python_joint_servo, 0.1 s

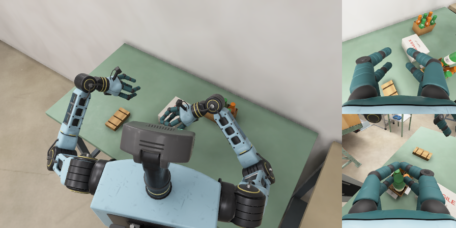R joints 40 19 -39 105 -92 81 -134, 407 68 205, -19 83 -53, 97 22 -1, 0, tips 19 -4 130, 19 9 131, -19 17 131, -19 -18 131. L joints 22 42 2 109 -102 79 -119, 545 241 231, 53 -63 -57, -77 -64 -1, 30, tips 19 23 131, 19 -23 131, -19 -24 131, -19 24 131. Torso joints 743. Base. Camera -200 -96 1141, 57 13 -81, 20 -98 -2
right.servo_j([0.701, 0.338, -0.677, 1.830, -1.606, 1.406, -2.332])
right.gripper.move(0.000)
right.move_thumb(0.019, -0.004, 0.130)
right.move_index(0.019, 0.009, 0.131)
right.move_middle(-0.019, 0.017, 0.131)
right.move_ring(-0.019, -0.018, 0.131)
left.servo_j([0.385, 0.727, 0.030, 1.901, -1.778, 1.380, -2.080])
left.gripper.move(0.030)
left.move_thumb(0.019, 0.023, 0.131)
left.move_index(0.019, -0.023, 0.131)
left.move_middle(-0.019, -0.024, 0.131)
left.move_ring(-0.019, 0.024, 0.131)
torso.move(0.743)
base.move(0.000, 0.000, 0.000)

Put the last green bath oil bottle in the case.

right.servo_j([0.679, 0.338, -0.691, 1.818, -1.615, 1.390, -2.365])
right.move_thumb(0.019, -0.002, 0.129)
right.move_index(0.019, 0.005, 0.129)
right.move_middle(-0.019, 0.012, 0.129)
right.move_ring(-0.019, -0.014, 0.129)
left.servo_j([0.384, 0.727, 0.031, 1.901, -1.777, 1.380, -2.081])
